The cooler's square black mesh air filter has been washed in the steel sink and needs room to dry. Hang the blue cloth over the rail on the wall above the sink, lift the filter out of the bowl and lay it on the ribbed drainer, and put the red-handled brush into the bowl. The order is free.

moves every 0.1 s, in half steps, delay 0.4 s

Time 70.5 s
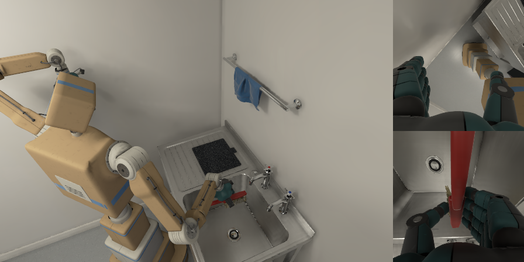C541 R528802436532593517462496592030t500465680i543521683m514521683r486521683l457521683e471723352 L324660507500600500591500459156t500597680i543407683m514407683r486407683l457407683e257593457

R484596478505502498500
R485592481504502497500
R488586485501502498500
R492564494
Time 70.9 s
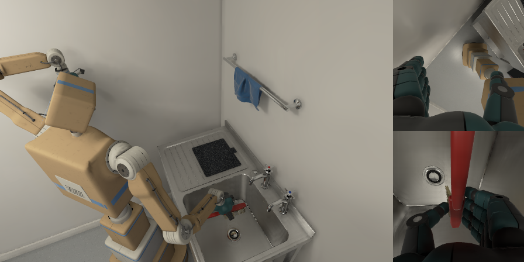C541 R528826430530593522463490593030t500465680i543521683m514521683r486521683l457521683e465728355 L324660507500600500591500459156t500597680i543407683m514407683r486407683l457407683e257593457

R496542500
R496530503
R497522501
R497510501
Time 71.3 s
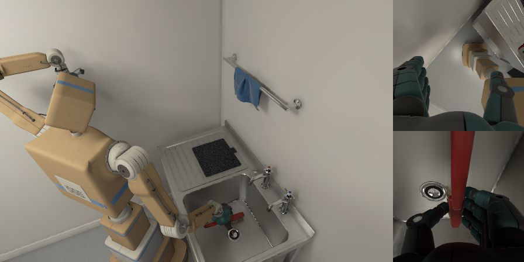C541 R526846426531592523465489593030t500465680i543521683m514521683r486521683l457521683e460733363 L323660507500600500591500459156t500597680i543407683m514407683r486407683l457407683e257593457

hold
hold
Rt500522493m500489496r500489496l500489496
R496506498t500516495i500493497m500492497r500492497l500492497
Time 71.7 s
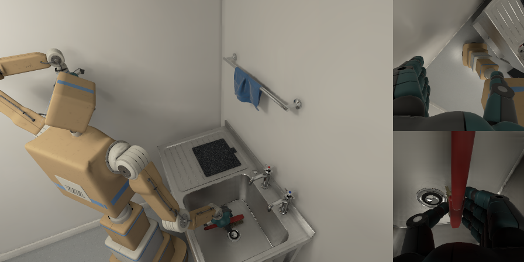C541 R526852427531592523464489593030t500465680i543521683m514521683r486521683l457521683e461734371 L323660507500600500591500459156t500597680i543407683m514407683r486407683l457407683e257593457

Rt500506499i500497499m500497499r500497499l500497499
Rt500499500i500501500m500501500r500501500l500501500
Rt500499500i500502500m500502500r500502500l500502500
Rt500499500i500502500m500502500r500502500l500502500
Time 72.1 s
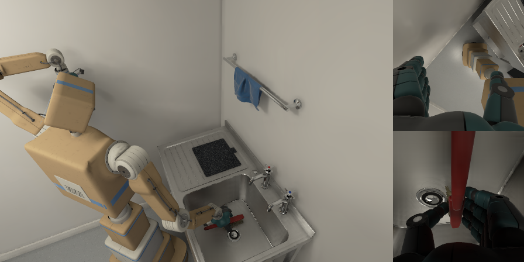C541 R526852427532592523464489593030t500465680i543521683m514521683r486521683l457521683e461734371 L323660507500600500591500459156t500597680i543407683m514407683r486407683l457407683e257593457

Rt500498500i500503500m500503500r500503500l500503500
Rt500494500i500507500m500507500r500508500l500507500
Rt500487500i500517500m500517500r500517500l500517500
Rt500483500i500518500m500518500r500519500l500518500
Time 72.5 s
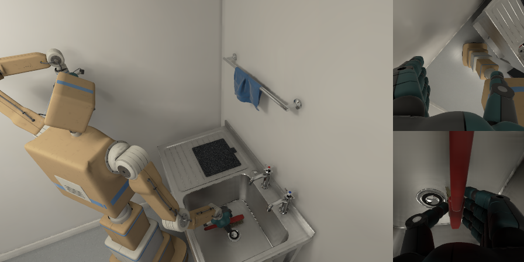C541 R525853427531592523464489593033t500463680i543522683m514522683r486522683l457522683e461734371 L323660507500600500591500459156t500597680i543407683m514407683r486407683l457407683e257593457

Rt500480500i500520500m500520500r500520500l500520500
Rt500482501i500519500m500519500r500519500l500519500
Rt500488500
Rt500495500
